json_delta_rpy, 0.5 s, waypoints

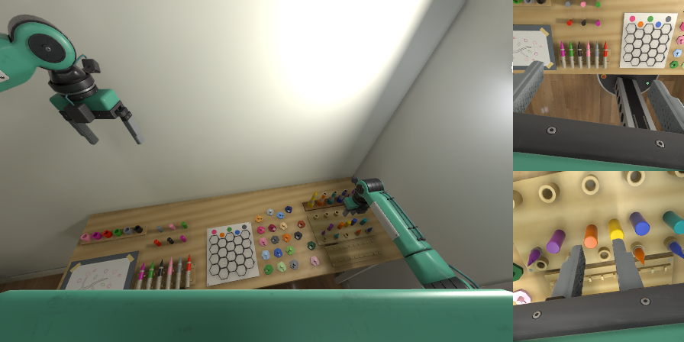R 537 -440 118, 0 0 -100, 17 -99 0, 30. L 502 366 599, 0 0 -100, 0 -100 0, 110. Base. Head 0 49. Camera 133 0 902, 65 0 -76, 0 -100 0

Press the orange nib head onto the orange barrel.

{"right": {"position": {"x": -52.5, "y": -66.8, "z": -37.6}, "rotation": {"roll": 0.1, "pitch": -0.1, "yaw": 0.0}}, "left": {"position": {"x": -0.2, "y": -0.8, "z": 0.1}}, "base": {"forward": 0.1, "left": 0.3, "turn_left": 0.0}}
